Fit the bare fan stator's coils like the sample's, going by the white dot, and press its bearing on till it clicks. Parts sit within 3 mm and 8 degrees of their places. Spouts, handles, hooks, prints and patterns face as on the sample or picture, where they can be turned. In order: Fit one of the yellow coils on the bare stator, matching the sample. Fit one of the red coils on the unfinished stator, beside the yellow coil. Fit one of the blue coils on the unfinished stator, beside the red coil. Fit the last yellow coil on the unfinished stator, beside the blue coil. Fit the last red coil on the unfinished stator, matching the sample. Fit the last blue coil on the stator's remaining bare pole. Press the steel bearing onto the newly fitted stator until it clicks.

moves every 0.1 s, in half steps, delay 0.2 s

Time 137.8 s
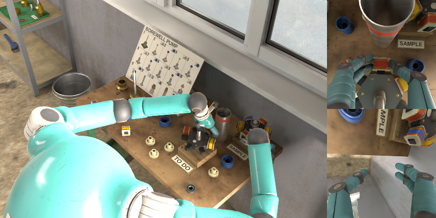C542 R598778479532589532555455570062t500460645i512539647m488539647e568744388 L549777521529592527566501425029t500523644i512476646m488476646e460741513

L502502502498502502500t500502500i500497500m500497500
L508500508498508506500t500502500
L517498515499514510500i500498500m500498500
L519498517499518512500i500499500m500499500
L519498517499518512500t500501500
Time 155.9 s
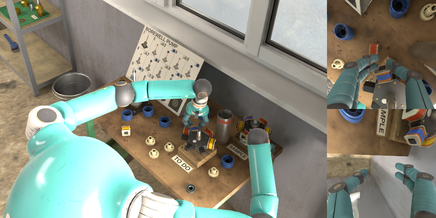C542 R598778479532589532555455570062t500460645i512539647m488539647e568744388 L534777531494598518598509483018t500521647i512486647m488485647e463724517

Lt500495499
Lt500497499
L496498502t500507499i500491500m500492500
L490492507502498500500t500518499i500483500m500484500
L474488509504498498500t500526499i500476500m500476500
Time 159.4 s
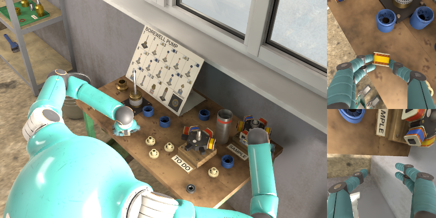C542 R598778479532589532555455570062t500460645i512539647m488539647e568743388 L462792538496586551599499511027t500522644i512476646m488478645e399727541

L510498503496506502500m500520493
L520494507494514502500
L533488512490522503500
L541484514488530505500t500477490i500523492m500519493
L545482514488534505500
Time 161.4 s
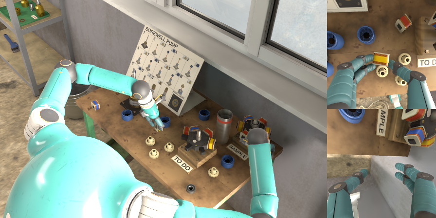C542 R598778479532589532555455570062t500460645i512539647m488539647e568744388 L496780535528595514554497416027t500522644i512476646m488479646e408717542

L525494477500538492500
L525494477499538490500e504496500
L523496477501536490500
L525494477503536490500
L525496475501536490500
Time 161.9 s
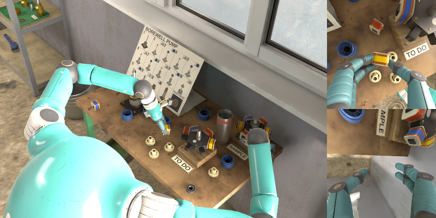C542 R598778479532589532555455570062t500460645i512539647m488539647e568744388 L503778528537593503522494403027t500522644i512476646m488479646e410717542

L525496477503534488500
L525498479503534488500
L525498481503534488500
L521500485503526490500
L515500489504518492500
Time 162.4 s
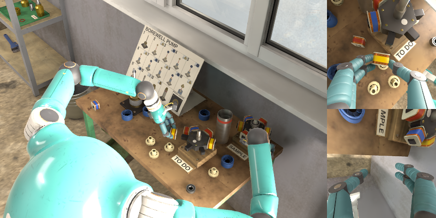C542 R598778479532589532555455570062t500460645i512539647m488539647e568744388 L510777521545589492488497401027t500522644i512476646m488479646e412719542

hold
hold
L500500500500500500500
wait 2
L502498498504498498500
L504498496506496496500
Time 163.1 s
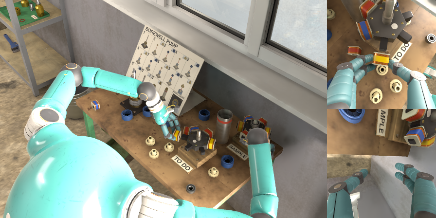C542 R598778479532589532555455570062t500460645i512539647m488539647e568744388 L513777519548587489477500403027t500522644i512476646m488479646e413720542

L510498495504496498500
L514498495
L518498495
L518500493t500479492i500523492
L520500493
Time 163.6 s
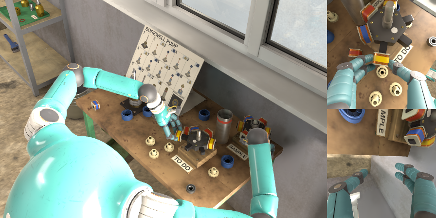C542 R598778479532589532555455570062t500460645i512539647m488539647e568744388 L516777518549587492479503402027t500522644i512476646m488479646e415721542

L522498493
L524498493
L526500493
L526498493
L524498493
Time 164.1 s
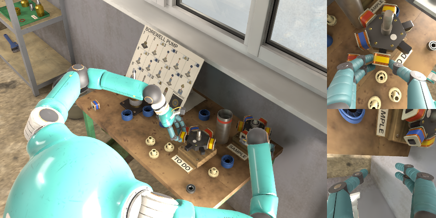C542 R597778479532589532555455570062t500460645i512539647m488539647e568744388 L520777517549587492479503402027t500522644i512476646m488479646e419721541

L522500493i500522492
L522498493t500479492
Lt500477490i500520493m500517494
hold
hold
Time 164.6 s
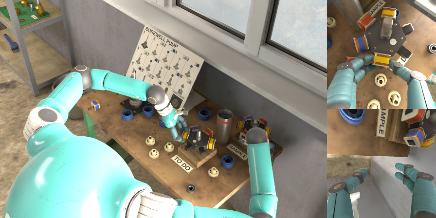C542 R597778479532589532555455570062t500460645i512539647m488539647e568744389 L522777516548587493480503402027t500522644i512476646m488479646e423722540

L514500495t500488496i500510497m500509497
L508500498t500501500i500501500m500501500
L504500500t500502500i500499500m500499500
L502498500t500503500i500498500m500497500
L498492500t500503500i500497500m500495500
L490482503500502498500t500508501i500492500m500490501
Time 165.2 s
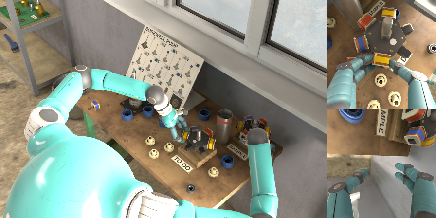C542 R598778479532589532555455570062t500460645i512539647m488539647e568744388 L522777516549587492480503402030t500524644i512475647m488478646e422722540

L476468509t500514501i500487500m500482501
L467458522500500498500i500489500m500486501
L468462548500502496500m500491500
L478480571t500504500m500498500e460480504
L502512580496502500500e492500500
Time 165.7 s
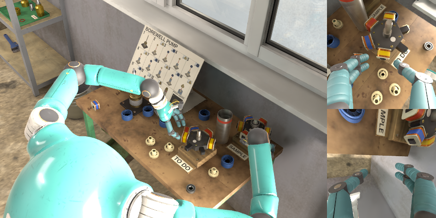C542 R598778479532589532555455570062t500460645i512539647m488539647e568744388 L517769519551586492479503402058t500538645i512463647m488462647e416718542

L526542573496502502500e524522497
L535558552496502504500
L532550534498502502500
L521538519498502502500
L511526509
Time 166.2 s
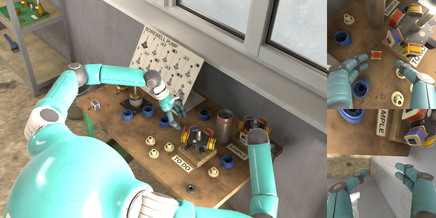C542 R598778479532589532555455570062t500460645i512539647m488539647e568744388 L520777537549586488477500403061t500540645i512461647m488461647e416720541

L504512504
hold
L500500500
hold
L502504500t500496500i500504500m500504500
L506518500500498500500t500488500i500512500m500512500
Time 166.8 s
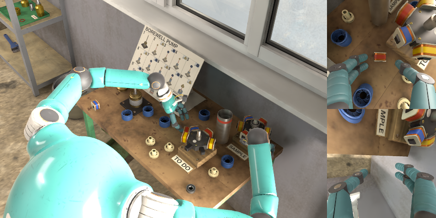C542 R598778479532589532555455570062t500460645i512539647m488539647e568744388 L522781539549587488476499403061t500540645i512461647m488461647e420724540

L512536499500496500500t500488500i500512500m500512500
L512544499t500488500i500512500m500512500
L510544501t500495500i500504500m500504500
L506532500t500492498i500506498m500506498
L502518500t500483494i500514496m500514496
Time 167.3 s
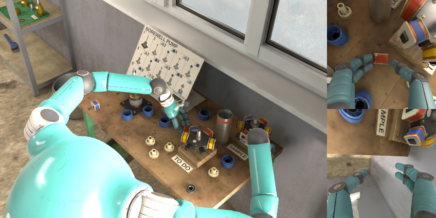C542 R598778479532589532555455570062t500460645i512539647m488539647e568744388 L525789539549587488478499403036t500527645i512474647m488474647e423727539

Lt500473489i500521493m500521493
L500504500500498500500t500473489i500522493m500521493
Lt500474489i500522493
hold
L500502500i500523492
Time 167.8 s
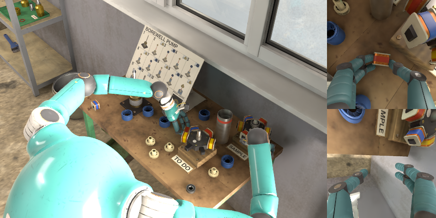C542 R598778479532589532555455570062t500460645i512539647m488539647e568744388 L525792539549586489479500402027t500522644i512476646m488479645e424730538

L496494500500496502500
L492482496500490504500
L479464485498482506500
L467456474498474506500
L458456462500468508500
L456462454500464508500t500476489i500523492
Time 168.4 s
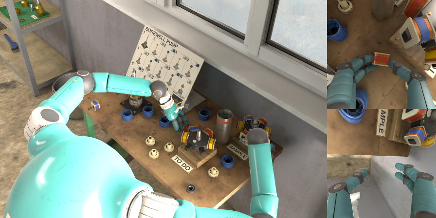C542 R598778479532589532555455570062t500460645i512539647m488539647e568744388 L523788538548588492486499401027t500522644i512476646m488478646e422726539

L457470448500462506500
L461478444500462506500
L467482440500462504500
L475486435502462502500
L486490431502462500500
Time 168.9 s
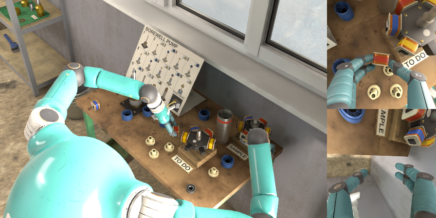C542 R598778479532589532555455570062t500460645i512539647m488539647e568744388 L512779526543590508519499402027t500522644i512476646m488478646e415720542

L498494428502462498500
L510496427502462496500
L524498429504462496500
L537500434504466496500
L541500444502470494500
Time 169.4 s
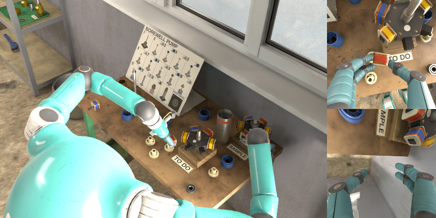C542 R598778479532589532555455570062t500460645i512539647m488539647e568744388 L509777507539589524552500414027t500521644i512476646m488478646e427723539

L534500462502478494500
L523500479502486496500
L512500491
hold
hold
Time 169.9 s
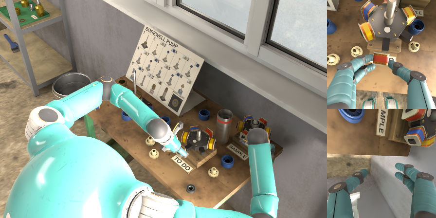C542 R598778479532589532555455570062t500460645i512539647m488539647e568744388 L517777495536586535571499429027t500521644i512476646m488478646e447728529

hold
L506500500500496500500
L510500499502494502500t500477490
L512500503
L513500509
L513500511
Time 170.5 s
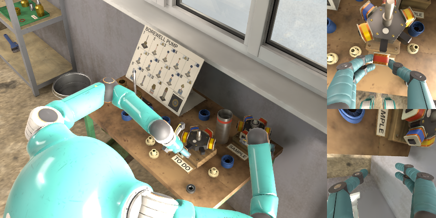C542 R598778479532589532555455570062t500460645i512539647m488539647e568744388 L519777494535586536573499431027t500521644i512476646m488478646e449728528

L515500511
L517498513
L519498517
L523498521
L523500521
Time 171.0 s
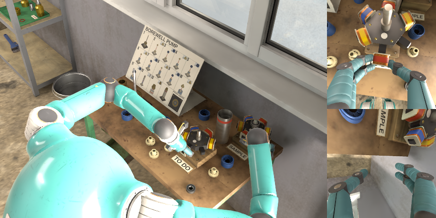C542 R597778479532589532555455570062t500460645i512539647m488539647e568744388 L522777496534587537573500431027t500521644i512476646m488478646e450727528

L523500519
L521498519
L519498517t500477491i500524491
L517498515
L517498517t500476490i500522493
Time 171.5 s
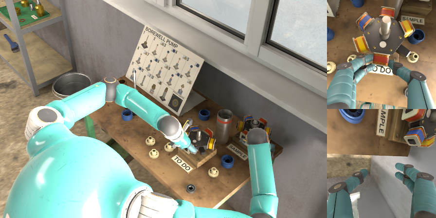C542 R597778479532589532555455570062t500460645i512539647m488539647e568744388 L526777500534587536573500432027t500521644i512476646m488478646e450727527

hold
hold
L511500511t500488496i500512497m500510497
L506500508t500501500i500501500m500501500
L504500506t500502500i500499500m500499500
L500498504t500503500i500498500m500497500
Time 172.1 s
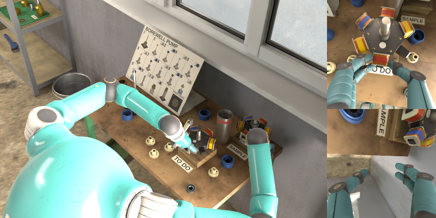C542 R597778479532589532555455570062t500460645i512539647m488539647e568744388 L526777500534587536573500432027t500521644i512475647m488478646e451727527

L496490502500500500500t500503500i500497500m500496500
L490480503498502502500t500509500i500493499m500491500
L472470509494502506500t500517501i500489500m500483500
L453466523491504511500t500519501m500487501
L434468540489504513500m500492500
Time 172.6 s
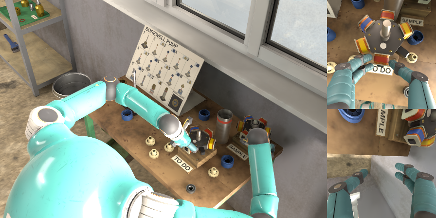C542 R598778479532589532555455570062t500460645i512539647m488539647e568744388 L525775500534587536573500432037t500527644i512471647m488473646e450726528

L419476552487504515500t500505500m500498500
L415486561485506517500t500498500e404474539
L415496563485506517500t500496500e402476533
L415500565485504517500
L417506566485504517500
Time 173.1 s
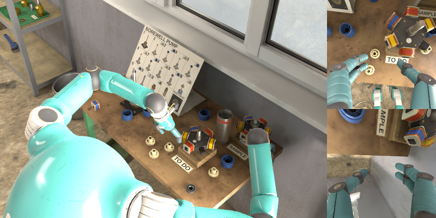C542 R598778479532589532555455570062t500460645i512539647m488539647e568743388 L507768511524594525570501429065t500544645i512462647m488461646e431719538

L419506568485506517500
L419510568485506517500
L420512570485504517500
L422512570485504517500
L424514570485506517500
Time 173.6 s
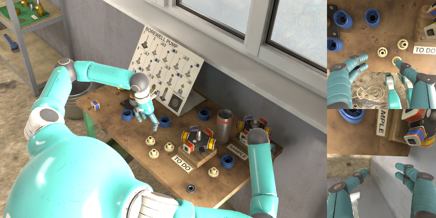C542 R598778479532589532555455570062t500460645i512539647m488539647e568744388 L484769529510599511566501425062t500541645i512462647m488461646e406715543

L424516570487506515500
L424516572487504515500
L424516572487504517500
L426518574487506517500
L428518574487506517500
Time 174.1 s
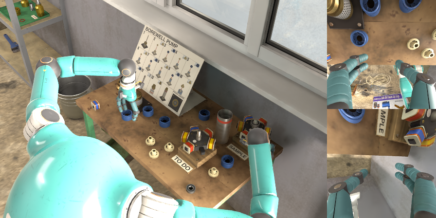C542 R598778479532589532555455570062t500460645i512539647m488539647e568744388 L462773548496600497563500422062t500541645i512462647m488461646e391712541

L428518576487506517500e500498500
L428518576489506517500
L430518578489506515500
L434518576489506515500
L442514569491504513500
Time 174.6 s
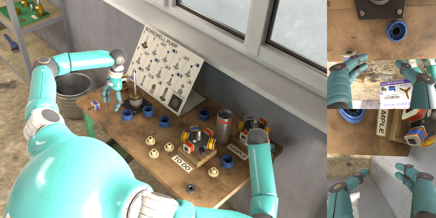C542 R598778479532589532555455570062t500460645i512539647m488539647e568744388 L442778569480597485559500419062t500541645i512462647m488461646e389713541

L455510558493504510500
L468508540496502508500
L481506523498502506500
L493502512
hold
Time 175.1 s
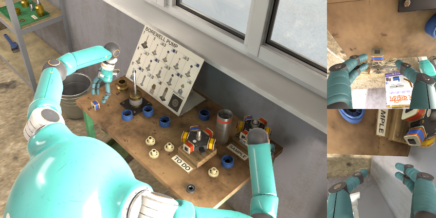C542 R598778479532589532555455570062t500460645i512539647m488539647e568744388 L427781585469592477557498418062t500541645i512462647m488461646e397716542

L500500500
hold
L498504498t500496500i500504500m500504500
L494518496502498500500t500488500i500512500m500512500
L490534493t500488500i500512500
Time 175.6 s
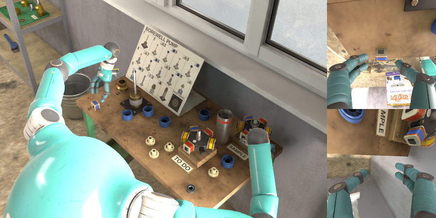C542 R598778479532589532555455570062t500460645i512539647m488539647e568744388 L426781586468592477556499417062t500541645i512462647m488461646e399717542

L487546491502498500500t500488500i500512500m500512500
L490546493502498500500t500492500m500508500
L494532496t500493498i500506498m500506499
L500518498t500497500i500503500m500503500
Lt500493498i500506498m500506498
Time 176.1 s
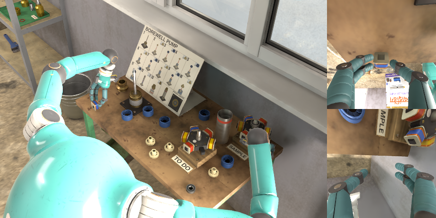C542 R598778479532589532555455570062t500460645i512539647m488539647e568744388 L423790585468592478557500418034t500526645i512475647m488475647e396720542

Lt500483494i500513496m500514496
Lt500473488i500520492m500522492
Lt500473488i500519493m500523492
L500500500m500523492
L500492498500502498500t500475489
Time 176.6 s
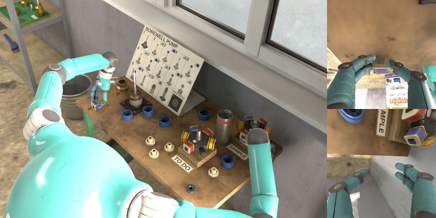C542 R598778479532589532555455570062t500460645i512539647m488539647e568744388 L423792585468592478557501418028t500523644i512479646m488476646e396721541

L506480492500506494500
L519466477499514490500i500520493
L536456460499522488500
L551456445499528486500
L561462433499532486500t500477490i500519493
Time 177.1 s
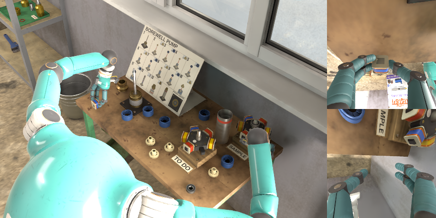C542 R598778479532589532555455570062t500460645i512539647m488539647e568744388 L425788582471593480553498415027t500522644i512479646m488476646e392718541

L564468427499534486500
L564472425501536484500
L564476425501536486500
L564478427501536488500t500478491i500518493m500522492
L566480426501536488500e522494505
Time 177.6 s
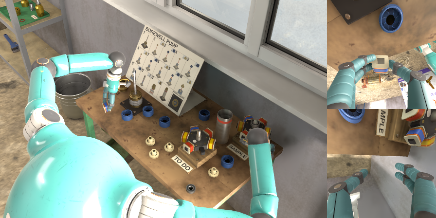C542 R598778479532589532555455570062t500460645i512539647m488539647e568744388 L442779564478597489524494403027t500522644i512479646m488476646e387713541

L566482426503536488500
L564484427503536490500
L564488427504536492500
L566488426506538494500
L566488426506538496500
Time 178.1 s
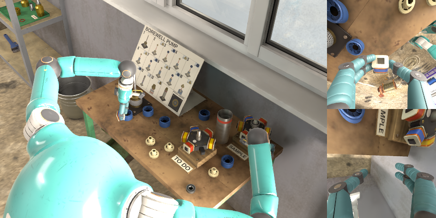C542 R598778479532589532555455570062t500460645i512539647m488539647e568744388 L459774544486599498489497401027t500522644i512479646m488476646e393713542

L566488428506536496500
L568490428506536498500
L568492428508538498500
L570492430508538500500
L570492430508536502500e599492481
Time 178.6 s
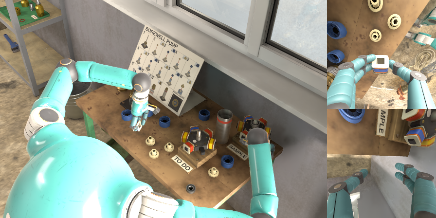C542 R598778479532589532555455570062t500460645i512539647m488539647e568744388 L478771524491599508456503410027t500522644i512479646m488476646e412716542

L572494430508536502500e603472473
L574494430510538503500e602472465
L576496430510538503500e604468454
L579500432508536506500e601466447
L581500436508536508500
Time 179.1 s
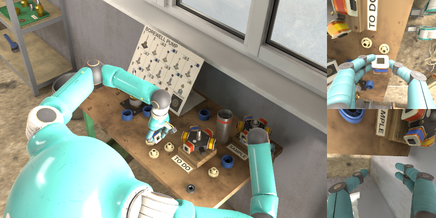C542 R598778479532589532555455570062t500460645i512539647m488539647e568743388 L497769505494598519427509432027t500522644i512479646m488476646e439713535

L583502440511536509500
L587504443511536509500
L594510451509534510500
L596518463509534510500
L585524485509530510500
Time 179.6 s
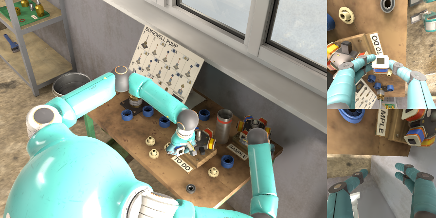C542 R598778479532589532555455570062t500460645i512539647m488539647e568744388 L520769488494595530408507461027t500522644i512479646m488476646e466708517

L568528504508524508500
L545526514504518506500
L523520515502510504500
L509510510
L502504504500502498500
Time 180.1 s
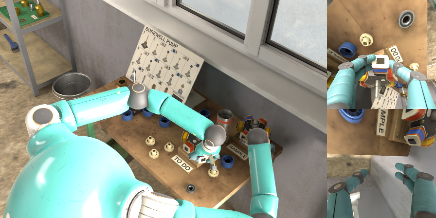C542 R598778479532589532555455570062t500460645i512539647m488539647e568744388 L540775485494592539401500485027t500522644i512479646m488476646e479710497

hold
hold
L500500504502500496500t500479492m500523492
L500500506504498492500
L499500510502498492500
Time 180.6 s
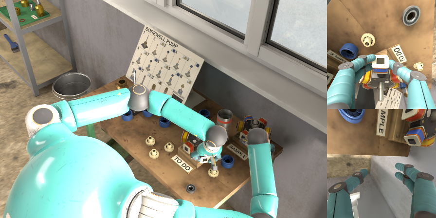C542 R598778479532589532555455570062t500460645i512539647m488539647e568744388 L541777486495592539401500488027t500522644i512479646m488476646e479711497

L499500514
L497500518500500500500
L497500518
L495498522
L493500528
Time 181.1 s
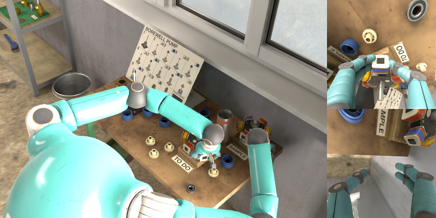C542 R598778479532589532555455570062t500460645i512539647m488539647e568744388 L541777489499592540401504487027t500522644i512479646m488476646e478711500

L494500530
L494500532
L494500532
L494500532
L493500528
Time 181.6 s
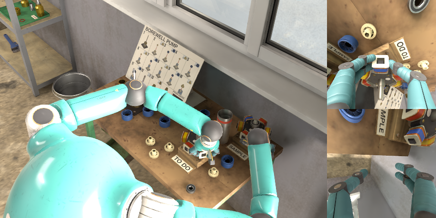C542 R598778479532589532555455570062t500460645i512539647m488539647e568744388 L541777493499592539401504488027t500522644i512479646m488476646e476710503

L495500524
L495500524
Lt500478491m500519494
hold
hold
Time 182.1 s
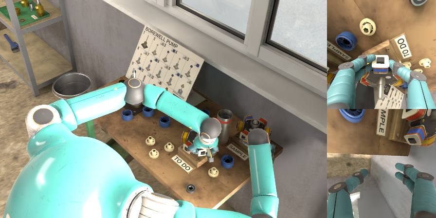C542 R598778478532589532555455570062t500460645i512539647m488539647e568744388 L540777495499592539401504488027t500522644i512479646m488476646e475710505

L497500516t500489496i500509497m500510497
L499500510t500501500i500501500m500501500
L498500506t500502500i500499500m500499500
L498500502t500503500i500497500m500498500
L500494498500498500500t500503500i500496500m500497500
L499486490496496498500t500508501i500489500m500493500
L494478470490492495500t500514501i500481500m500487500
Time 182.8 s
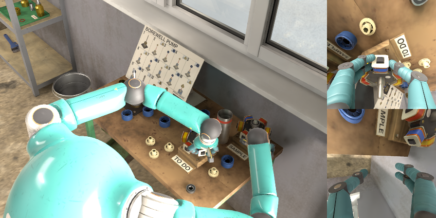C542 R598778479532589532555455570062t500460645i512539647m488539647e568743388 L540777495499592540401504487031t500524644i512478646m488473647e475710504

L487480449484488493500i500485500m500490500
L474494433478484493500t500509500i500492500
L464514424474482493500t500504500
L458532426472480495500
L458544434472480497500
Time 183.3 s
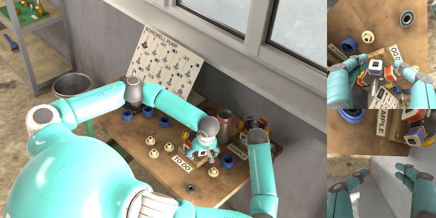C542 R598778479532589532555455570062t500460645i512539647m488539647e568744388 L537773485500596529403507478059t500538645i512461646m488462647e474709506

L463546446474484499500
L474542455476486499500
L484530469484490501500
L491520482490494501500
L497510490
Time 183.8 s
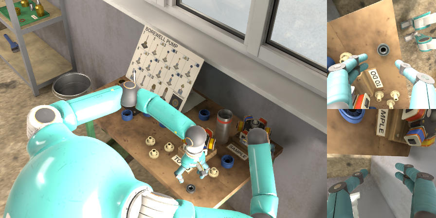C542 R598778479532589532555455570062t500460645i512539647m488539647e568744388 L527784467500600505408502462061t500540645i512461646m488461647e469720511

hold
hold
hold
L504516500t500496500i500504500m500504500
L508534500t500488500i500512500m500512500
